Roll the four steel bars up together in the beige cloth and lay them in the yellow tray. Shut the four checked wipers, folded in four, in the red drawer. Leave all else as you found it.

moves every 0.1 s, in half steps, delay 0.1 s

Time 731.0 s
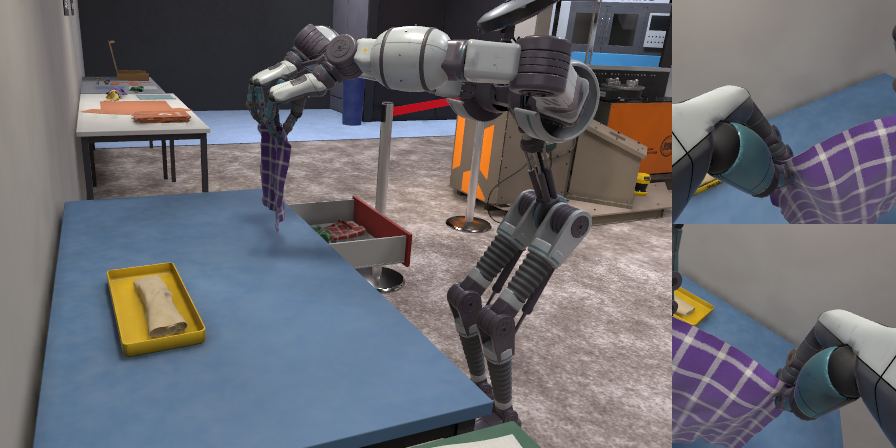C520 R453574655487599495408487464000t518551653i531561654m505562655e509538780 L467574610479596519593514535000t520451654i531438655m507439654e608524560

hold
hold
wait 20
R525510510 L526504508
R550518521 L552508515499500498500
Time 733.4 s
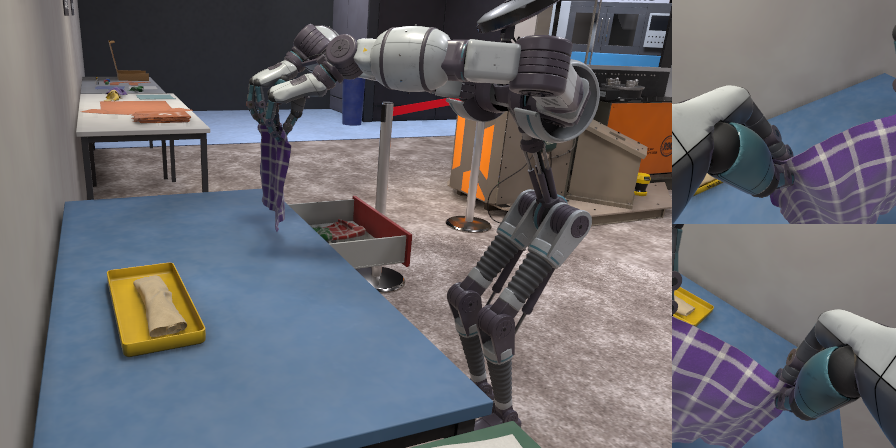C520 R455574655488599495408487464000t518551653i531561654m505562655e509538781 L469574611479596519593513536000t520451654i531438655m507439654e610525560

R563522525501500497500e506506537 L565510520498500496500e534492484
R563518525e507502534 L565508520498500496500
R561520526501502497500e507504528 L562510519498500496500
R559522525e507508528 L561512517498500496500
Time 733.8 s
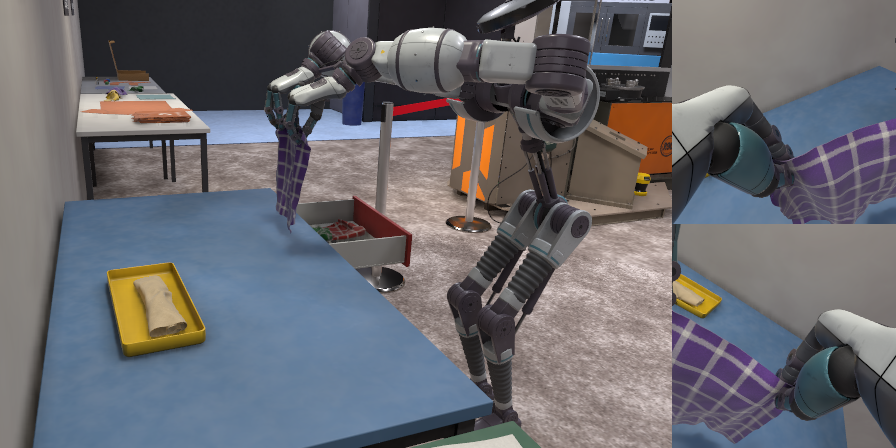C520 R468579661488599495408487464000t518551653i531561654m505562655e511540789 L483576615480596518593513536000t520451654i531438655m507439654e618524556

R558524524502500495500e507508528 L560512518498500496500
R552524522e506506522 L557512517500500496500
R533526513502500495500e502508510 L536520511499500494500
R509530505502500495500e499512498 L510528502501500493500
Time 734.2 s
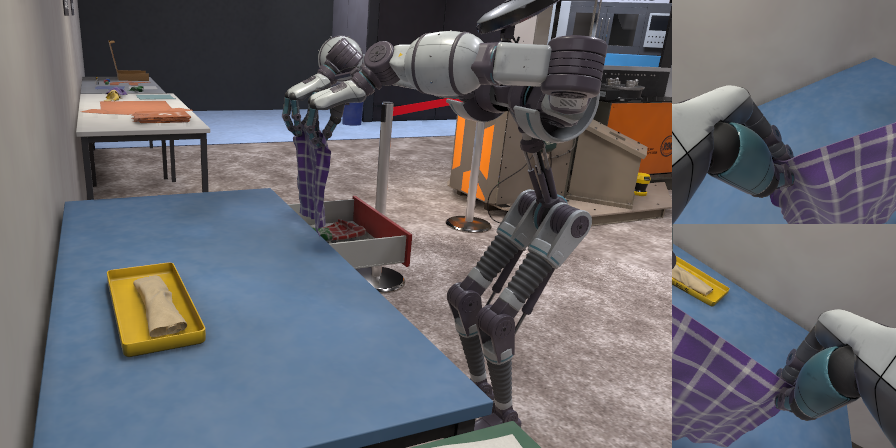C520 R479584666491599496407490464000t518551653i531561654m505562655e512542794 L495580619483597517593510536000t520451654i531438655m507439654e624524553

R492534497504500494500e497514493 L490534498501500493500
R484534494502500495500e497508495 L484532494502500495500
R479526492500500496500e497508488 L479526492502500495500
R476518491501500497500 L477518489
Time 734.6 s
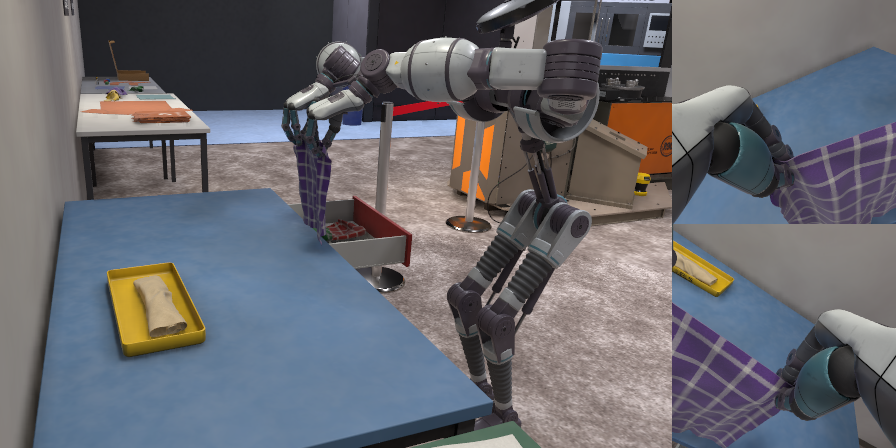C520 R476591664494600498407494464000t518551653i531561654m505562655e511544792 L491587618487597519593506536000t520451654i531438655m507439654e620526554

R473514491501500497500 L473514491
R472516491 L472516491502500499500
R471518490 L471518490
R471518490500500500500 L470518488499500498500
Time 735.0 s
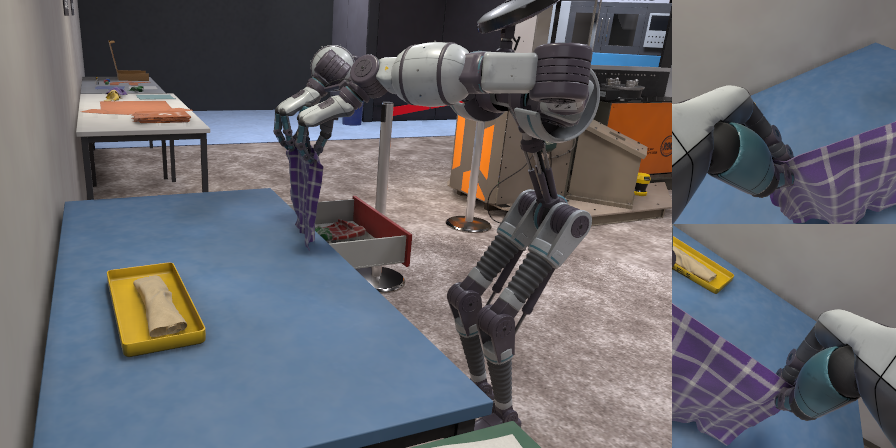C520 R471594663496600498407495464000t518551653i531561654m505562655e510547789 L486590616488597520593505536000t520451654i531438655m507439654e616528555

R471516490501500497500 L472518489499500498500
R471516490 L473516491
R471518490e496502482 L472518489502500499500
R471520490500502500500 L471520490
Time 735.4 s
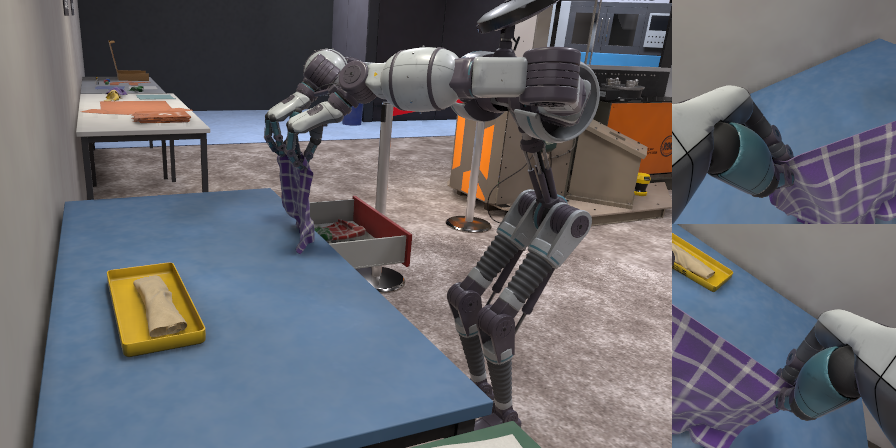C520 R463598660497600499407497464000t518551653i531561654m505562655e509548785 L479594613489597520593503536000t520451654i531438655m507439654e612530557

R468518489499502498500 L468520489501500497500e477506511
R468522489 L465522488e475504512
R465520488500500500500 L465520488e475504512
R467522487502500499500 L468522489500500500500
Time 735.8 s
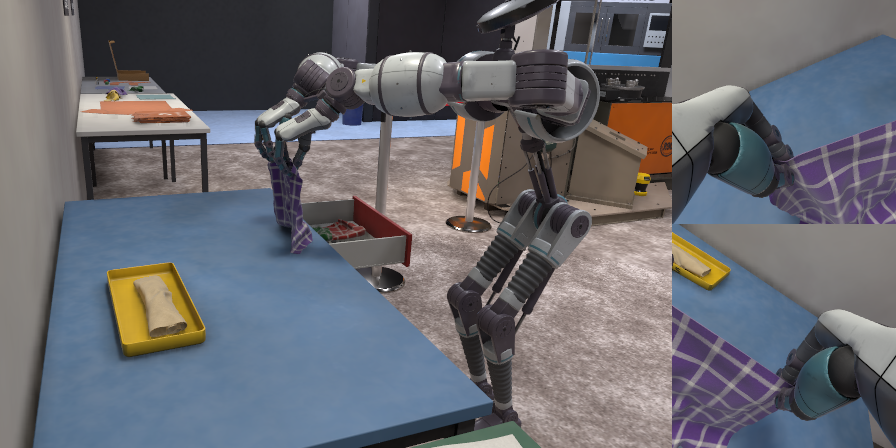C520 R457603657499600499407498464000t518551653i531561654m505562655e508550781 L473598611491597520593501536000t520451654i531438655m507439654e606531560

R467520487 L467518487500500500500
R468520489499500498500 L467520487501500497500
R468522489 L466522489
R466520489e498504481 L468522489
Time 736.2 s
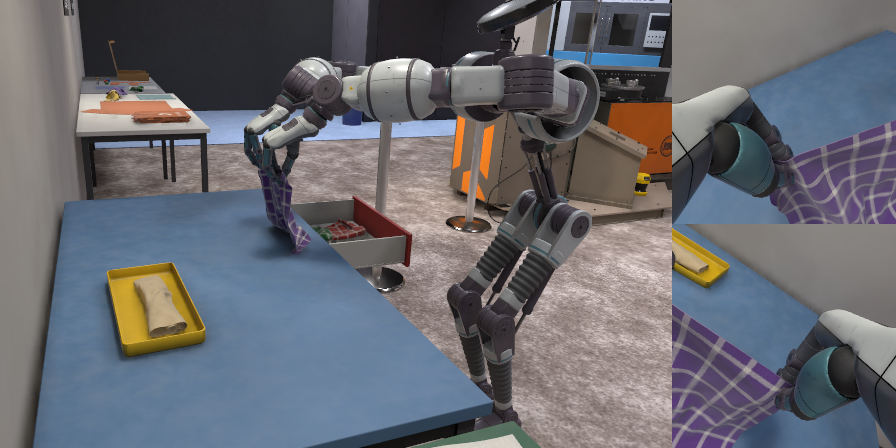C520 R450607655500600500407500464000t518551653i531561654m505562655e508553776 L466603608492597521593500536000t520451654i531438655m507439654e601535563

R480512494500500500500 L480512494
hold
hold
hold
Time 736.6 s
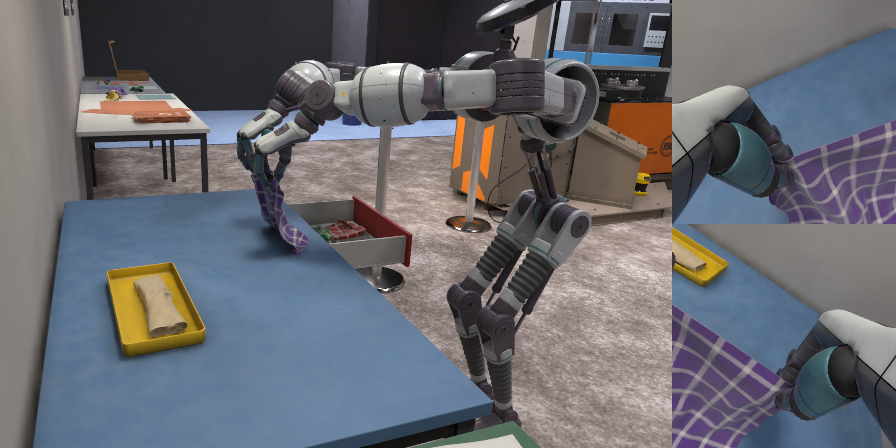C520 R448609654500600500407500464000t518551653i531561654m505562655e507553774 L463604607492597521593500536000t520451654i531438655m507439654e599536564

hold
R497502499 L499502498
L498502496
L498500496
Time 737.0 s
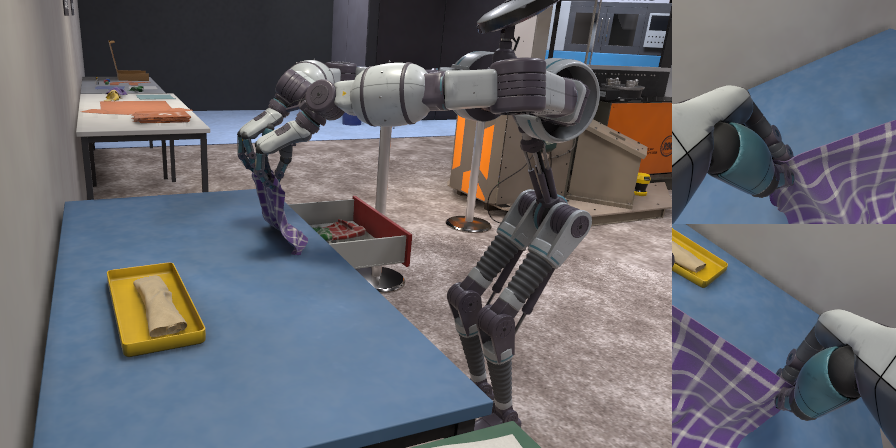C520 R448609654500600500407500464000t518551653i531561654m505562655e507553774 L463604607492597521593500536000t520451654i531438655m507439654e599536563

L499498498
hold
hold
hold
R500500500
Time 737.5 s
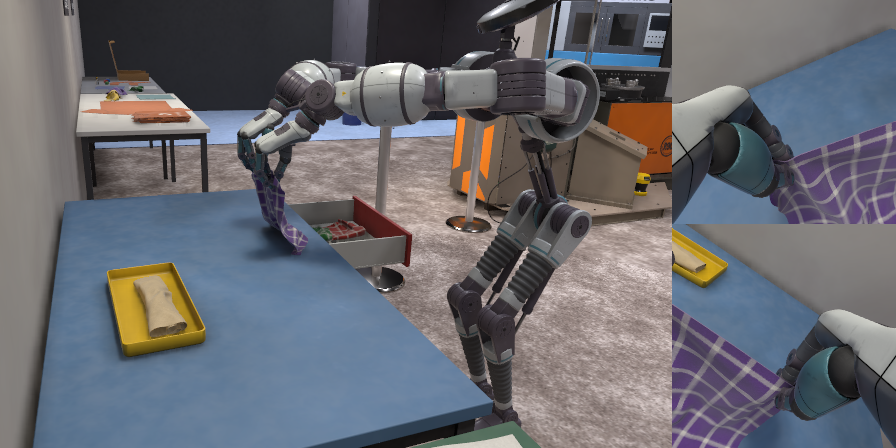C520 R448609654500600500407500464000t518551653i531561654m505562655e507553774 L463604607492597521593500536000t520451654i531438655m507439654e599536564

hold
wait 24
R487504495 L486504493
R471508490 L472508489
R465510488 L465512488
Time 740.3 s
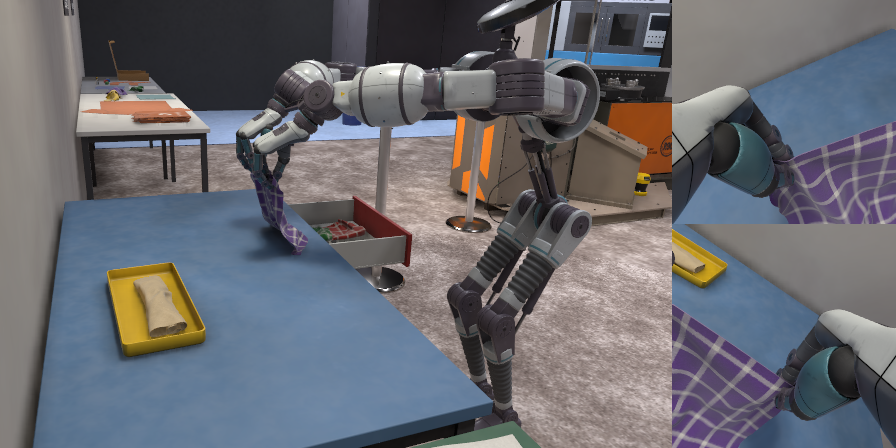C520 R445609653500600500407500464000t518551653i531561654m505562655e507554772 L460605605492597521593500536000t520451654i531438655m507439654e597537565

R465512488 L464512489e475502518
R467510487 L465510488
R466508489 L468506489
R468508489 L468508489
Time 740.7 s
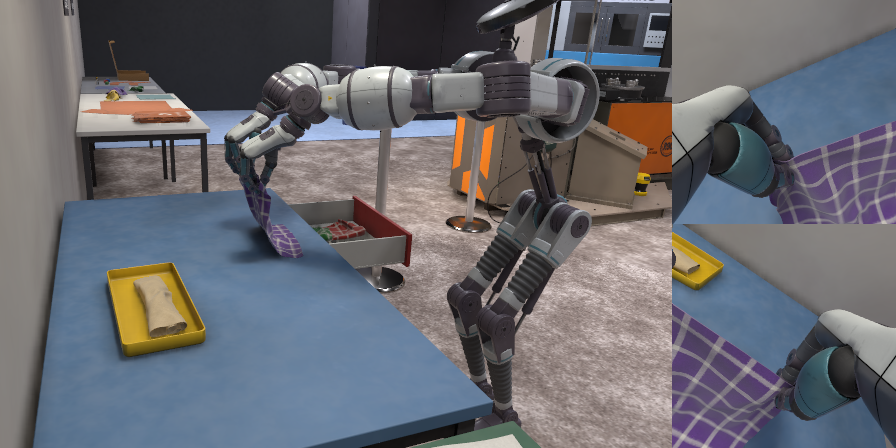C520 R437611650501600500407501464000t518551653i531561654m505562655e507555767 L453607603492597521593500536000t520451654i531438655m507439654e591538568

R467510487 L467510487
R465512488e499500474 L467512487
R468512489 L467514487
R469512490 L468514489
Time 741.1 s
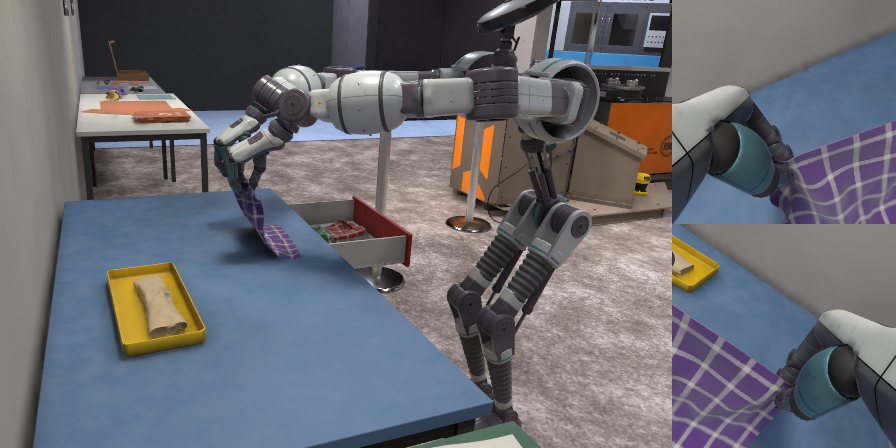C520 R430614647501600500407501464000t518551653i531561654m505562655e507556760 L445610600492597521594500535000t520451654i531438655m507439654e586542572

R468514489 L468514489
R468516489 L469518490e475512523
R468518489 L471518490e475510523
R471518490 L470516488
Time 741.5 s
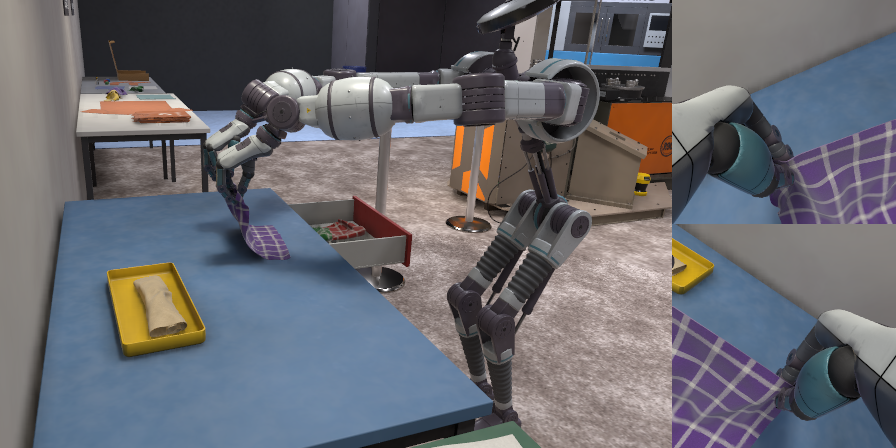C520 R424617644501600500407501464000t518551653i531561654m505562655e507558754 L439613597492597521593500535000t520451654i531438655m507439654e580545577

R473516491 L472516489
R483510492 L481510493
L493502499
L500498500500498500500
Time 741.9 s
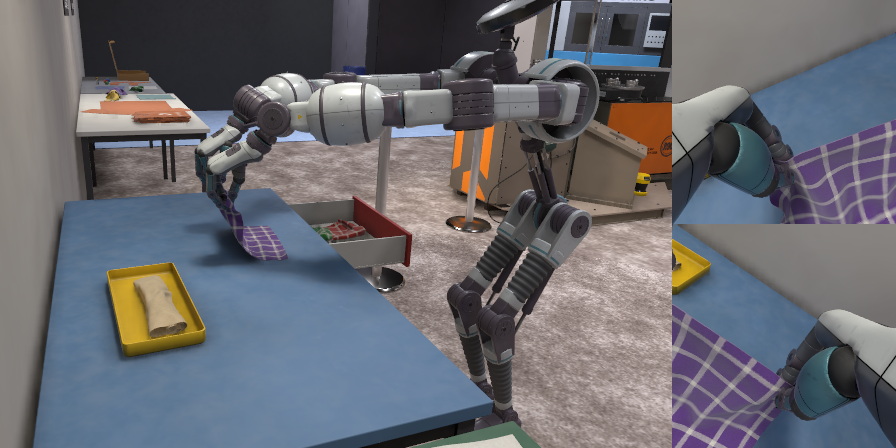C520 R420620643501600500407500464000t518551653i531561654m505562655e507560749 L435615596492597521593500536000t520451654i531438655m507439654e577548580

L503498501
hold
hold
hold
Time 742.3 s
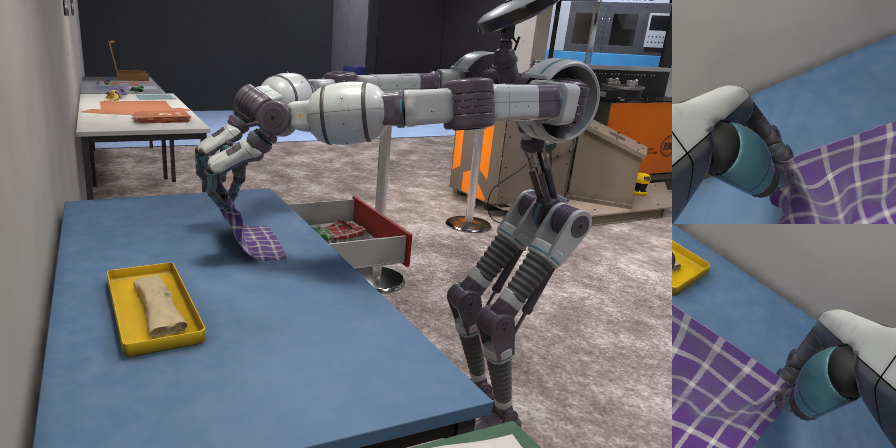C520 R420619643500600500407500464000t518551653i531561654m505562655e507560750 L435615596492597521593500536000t520451654i531438655m507439654e577548580

R497500499
hold
hold
hold
R505512496499500503500 L502512495499500503500
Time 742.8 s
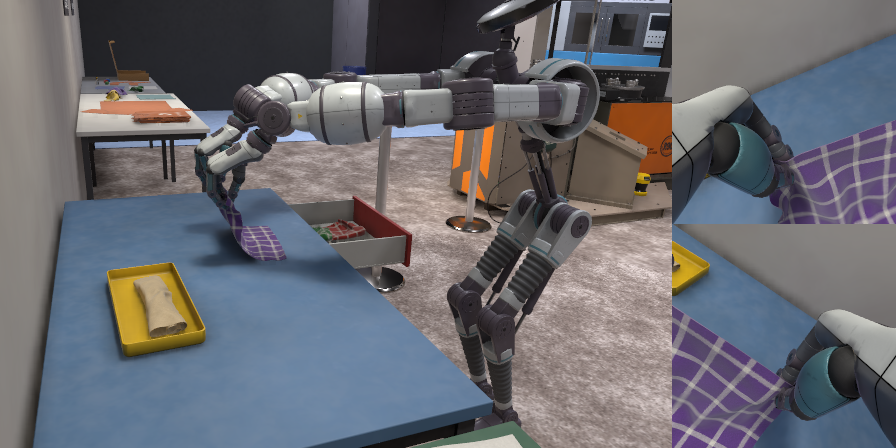C520 R420619643500600500407500464000t518551653i531561654m505562655e507560749 L435615596492597521593500536000t520451654i531438655m507439654e577548580

R509522491498500505500 L502526490497500504500
R511530490498500505500 L503534488495500504500
R511526490498500505500 L504530489496500506500
R516526497497500508500 L512528492495500509500e516504482
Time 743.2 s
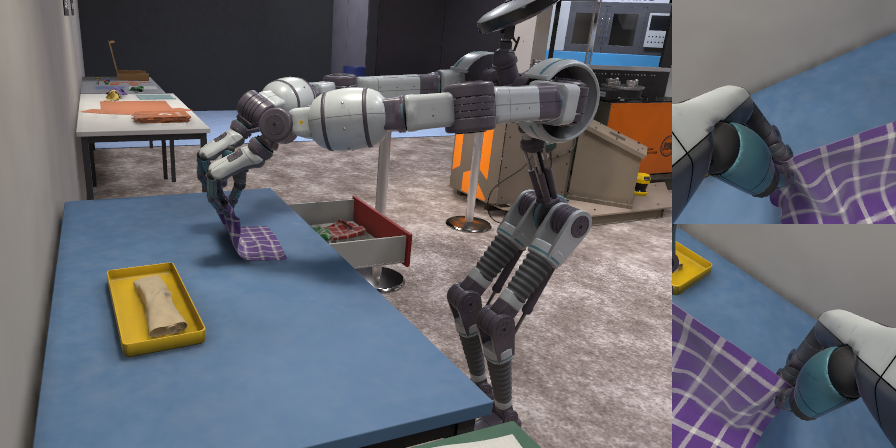C520 R421624641497600499407497464000t518551653i531561654m505562655e507563751 L435620594489598518593503536000t520451654i531438655m507439654e579551578

R524522500496500511500e499508531 L519524498494500512500e524496475
R529518504494500512500e500506538 L525518501495500513500e528496471
R530516503493500514500 L529518504495500513500
R531518505495500513500 L528522502495500513500
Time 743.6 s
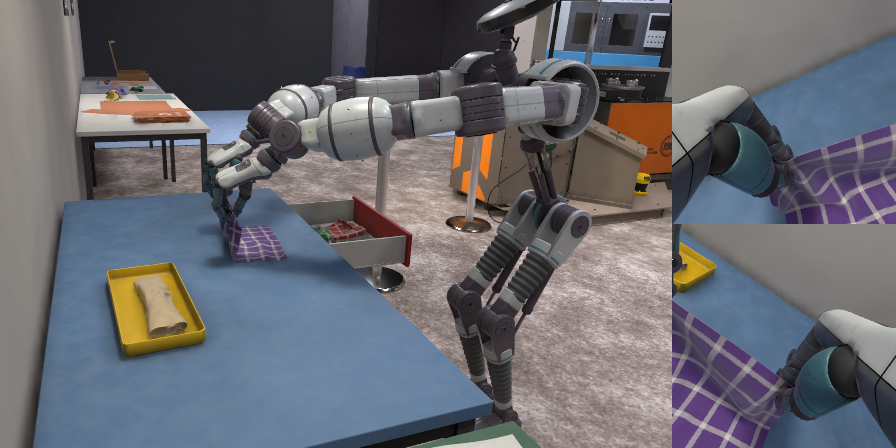C520 R426628641489599495408488464000t518551653i531561654m505562655e507565758 L439625593481597515592513536000t520451654i531438655m507439654e585550573

R530522503495500513500 L526524503495500513500
R527520505495500513500 L528522502497500512500
R529518504495500513500 L529520506495500513500
R528516507495502513500 L529518506495500513500
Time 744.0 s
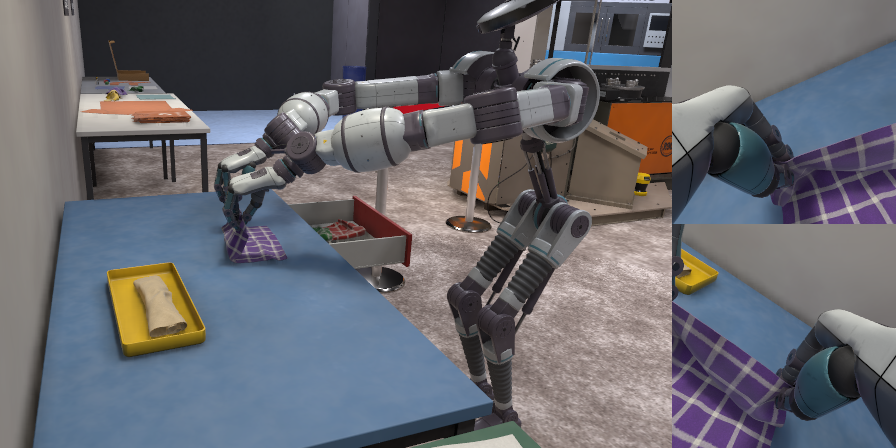C520 R432632642478597492410477464000t518551653i531561654m505562655e508569765 L445630594472595511591523535000t520451654i531438655m507439654e592554567

R529518506495500513500e504516527 L529518506496500515500
R528516507495500513500 L529518506496500515500e535536477
R527516505495500513500 L529520506495500513500
R524518504494500512500 L527518505495502513500
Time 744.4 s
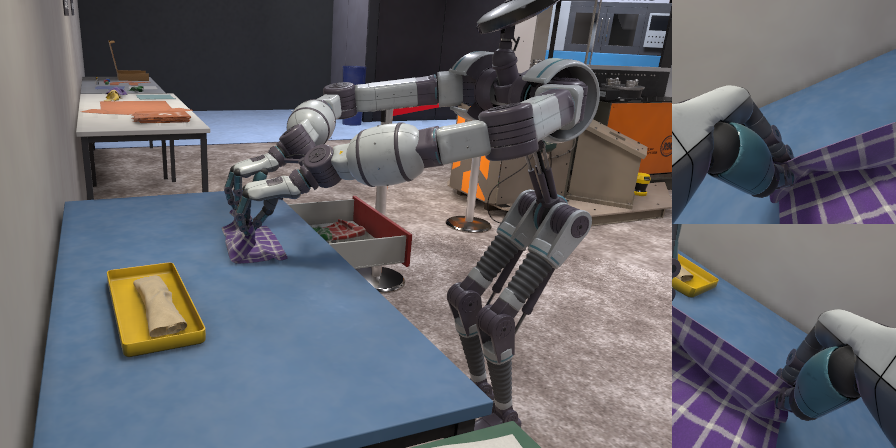C520 R439635643467594487413465466000t518551653i531561654m505562655e509573770 L451633596460592506587535534000t519451654i531438655m507439654e600562562

R522522505494500512500 L524522504495502513500
R520518506494500512500 L521522503497500512500
R520518504496500511500 L520522504496500511500
R518518505497502512500 L520522504496500511500
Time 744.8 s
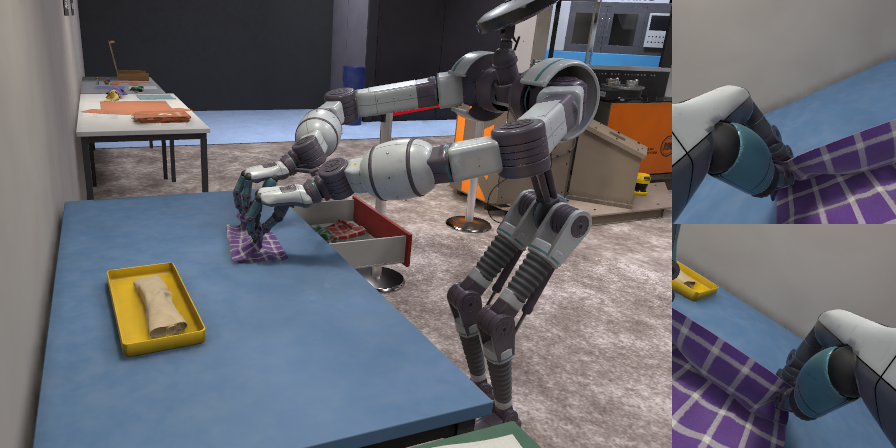C520 R442639644460590484416457467000t518551653i531560654m505562655e510579774 L455637597453588504584543532000t519451654i531439655m507439654e606571559

R518518505497500512500 L520520504497500512500
R516516506496500511500 L518518505497500512500e520534495
R513514505495500509500e503514507 L515516504496500511500e516528497
R512512506497500508500 L513516505497500508500
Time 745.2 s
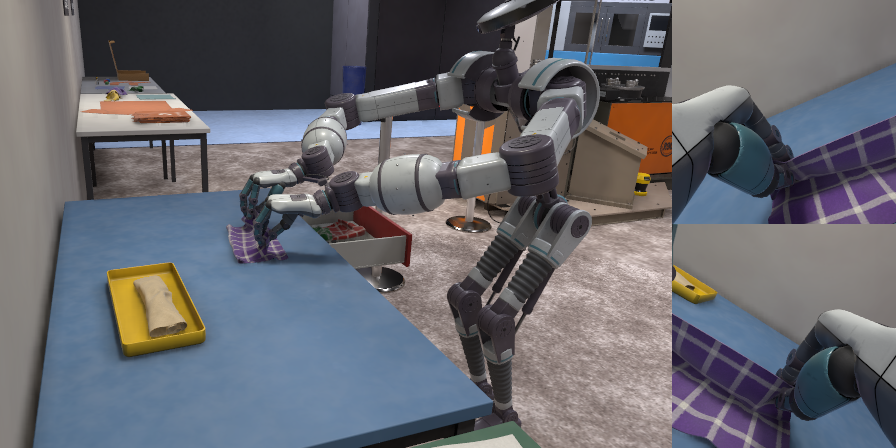C520 R446642645453586482420450469000t518550653i531560654m505562655e511584776 L459641597446584502580551531000t519451654i531439655m507439654e611579558

R511510504497500508500 L513516505497500508500
R512512503497500508500 L511514504497500508500
R511512504497500508500 L511514504497500508500
R505506502
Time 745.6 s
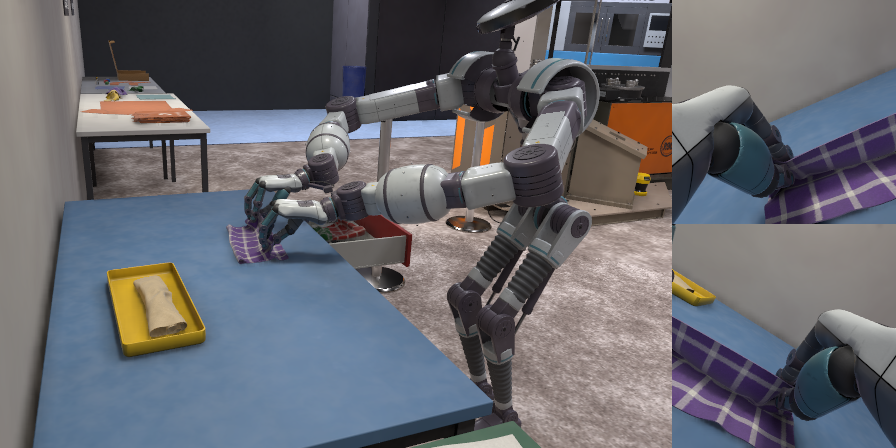C520 R448644646448583480423444470000t518550653i531560654m505562655e513587777 L462644598442581500578556529000t519451654i531439654m507439654e614584558

L503502501
L500500500
hold
hold
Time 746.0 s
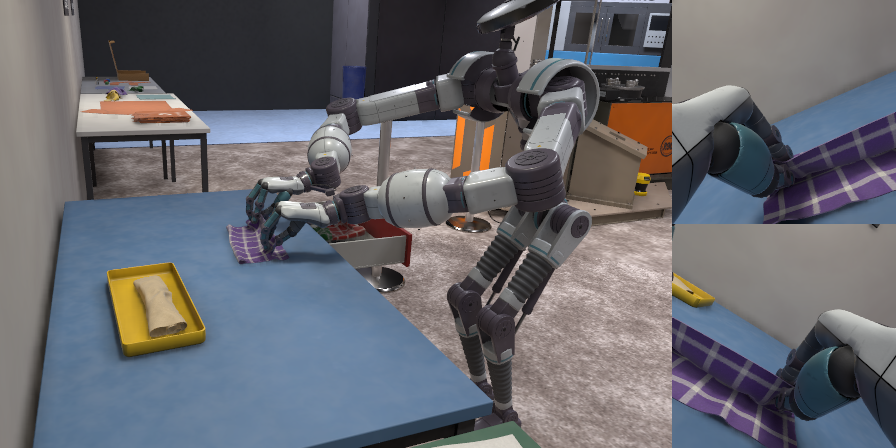C520 R449645646447582479423443470000t518550653i531560654m505562655e513587777 L462645599441580499577557529000t519451654i531439654m507439654e614585558

hold
hold
L501500502
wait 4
R498500501t507531486i497480491m502489494 L500498500t506467486i498521491
R496500500t506519491i498490495m501497496 L503496501t505479491i498510495m499502497
R495498498t504499498i499510501m501512500 Lt504499498i500491501m499488500
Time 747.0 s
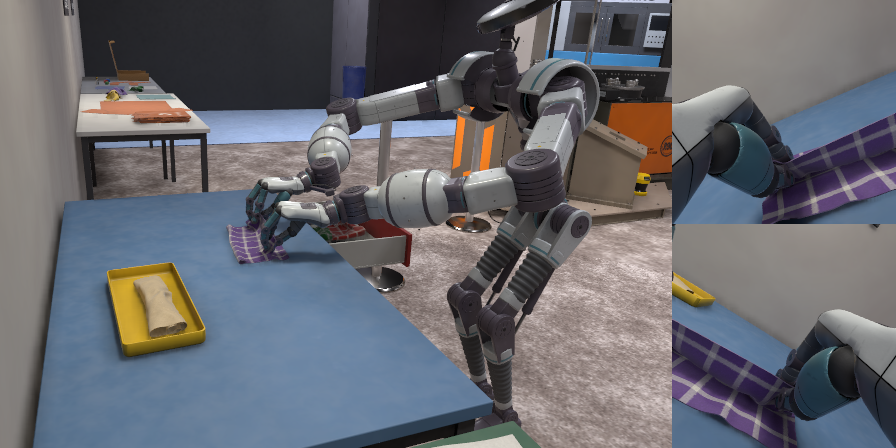C520 R448645646447582479423443470000t518550653i531560654m506562655e513587777 L462644599440580499577557529000t518451654i529438655m506438654e614585558

R496498497t503486500i499520501m500515500 L502498499t503513499i500488499m500484500
Rt504483501i499521500m501515500 L502498499t504516500i501481500m500484500
Rt502484501i499515499m500511500 Lt501515501i500484500m500489501
Rt500494500i500505500m500506500 Lt500506501i500492501
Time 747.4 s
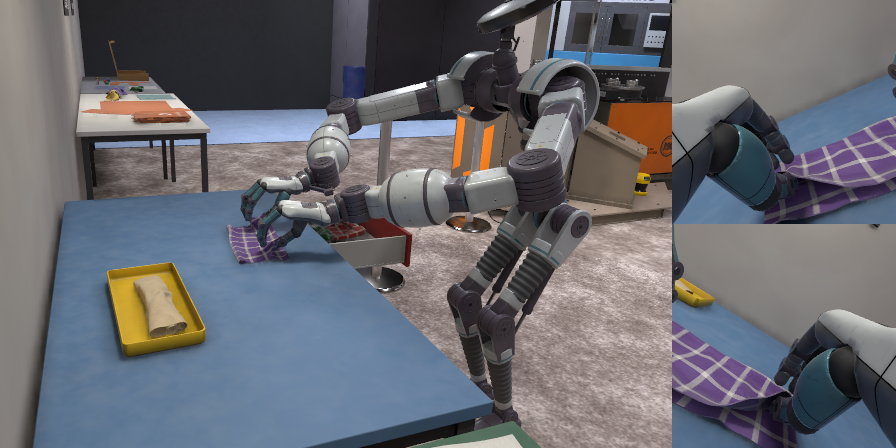C520 R448644646447582479423443470027t522534653i529583654m506581654e513587777 L463644599440580499577557529027t522466653i530418655m506419654e615585558

Rt500499500m500502500 Lt500501500i500499500m500498500
Rt500501500i500498500 Lt500499500
Rt500501500
Ri500499500
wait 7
R501498502
hold
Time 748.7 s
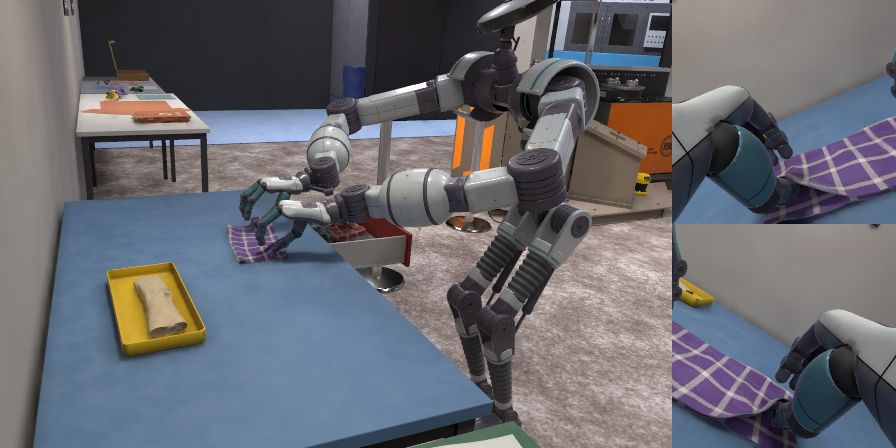C520 R448644646447582479423443470026t522534653i530581655m506582654e513587777 L463644599440580499577557529026t522466653i530419655m506418654e615585558

hold
hold
R510502502 L508500503
R519502507 L516500506502500499500
R524500509501500497500 L520500508501500497500
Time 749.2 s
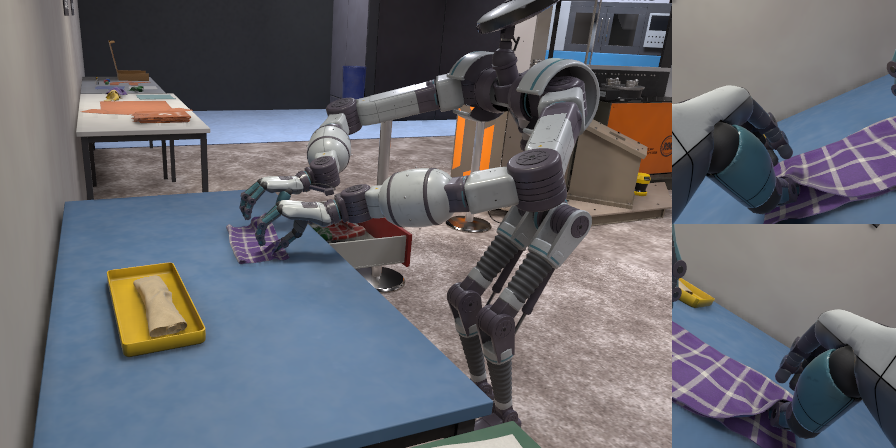C520 R449645646447582479423443470026t522534653i530581655m506582654e513588778 L464644599441580499577557529026t522466653i530419655m506418654e616585557

R526500508e500492509 L520498508
R524502509501500497500 L520498508501500497500
R522500509501500497500 L520502506e508490494
R522500509503500496500 L520500508501500497500
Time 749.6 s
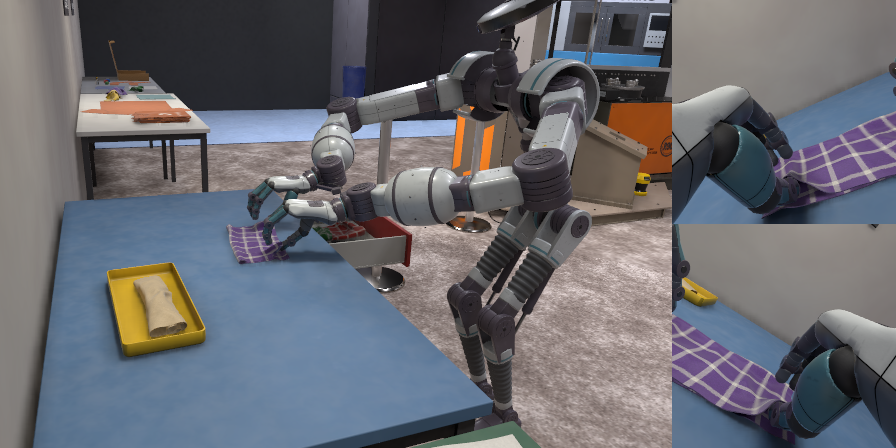C520 R455644648448583480422445470026t522534653i530581655m506582654e513587781 L468644601442581500578555530026t522465653i530419655m506418654e618584556

R527500509503500496500 L521498508502500495500
R527498509502500495500 L524498509503500492500
R528496509503500492500 L524496509503500492500
R528496511503500492500e498488510 L525496510503500492500
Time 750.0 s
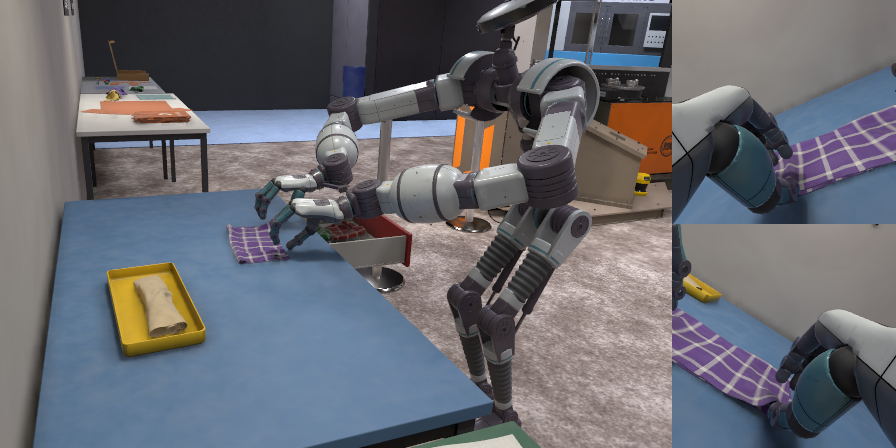C520 R460644651451585481421447469026t522534653i530581655m506582654e513586783 L473644603445584501580552531026t522465653i530419655m506418654e620581554

R529496510504500489500 L525496510503500492500
R527490509505500487500 L524492509503500488500
R526480508508500483500 L524484509507500481500
R524474509509500478500 L524476509509500476500e496442491
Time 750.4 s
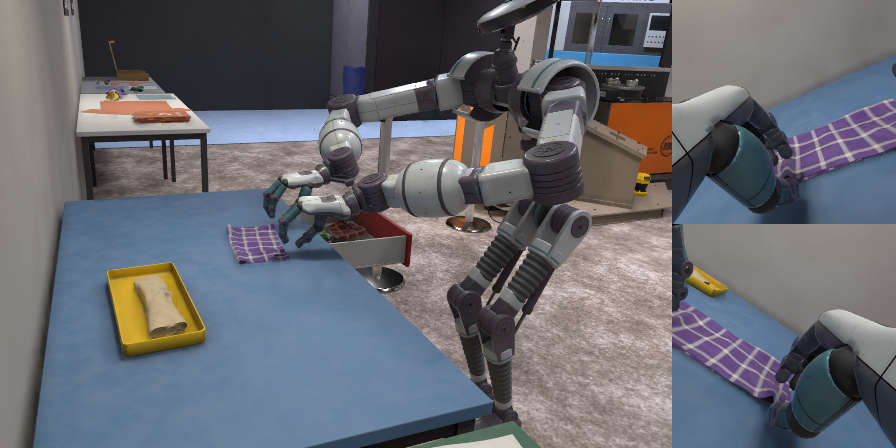C520 R466643653458589484417455467026t522534653i530581655m506582654e513583785 L479642605452587503583545532026t522465653i530419655m506418654e622576552

R524472509508500474500 L522474509508500474500e490436494
R513480505505500482500 L513480505505500482500
hold
hold
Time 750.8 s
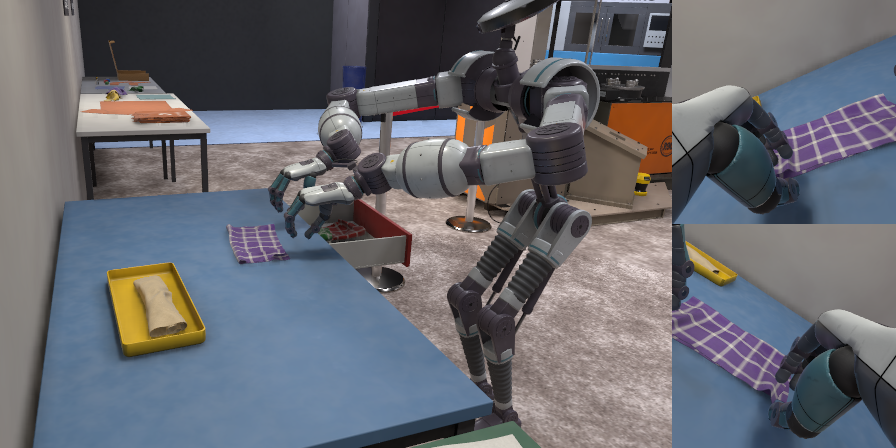C520 R471639655471595488411469465026t522534653i530581655m506582654e512578786 L483638607464593508589531534026t522465653i530419655m506418654e621568552

hold
R496492500506494488500t500498500i500503500m500502500 L488494497498506487500t500502500i500498500m500498500
R492484502512488479500t500494500i500506500m500506500 L477486493497512475500t500506500i500494500m500495500
R487478502512486474500t500491500i500509500m500509500e490450498 L468476493496512469500t500509500i500491500m500491500
